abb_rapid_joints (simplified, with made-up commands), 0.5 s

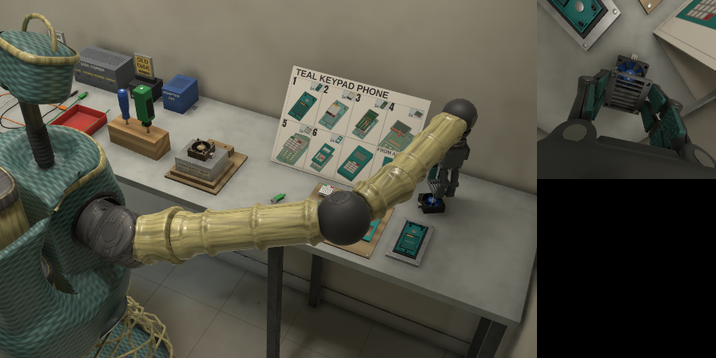R joints 127 61 50 65 108 91 -134, 786 -715 88, 0 0 -100, 73 68 1, 59. Torso joints 457. Base. Camera -521 -1081 1192, 61 45 -65, 60 -80 1
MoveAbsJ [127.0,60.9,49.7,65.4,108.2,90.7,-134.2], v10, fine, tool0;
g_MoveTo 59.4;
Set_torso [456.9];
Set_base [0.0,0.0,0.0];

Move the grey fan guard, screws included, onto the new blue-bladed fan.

MoveAbsJ [126.7,60.9,49.7,64.9,108.4,90.6,-134.7], v10, fine, tool0;
g_MoveTo 50.1;
Set_base [0.1,0.0,0.0];
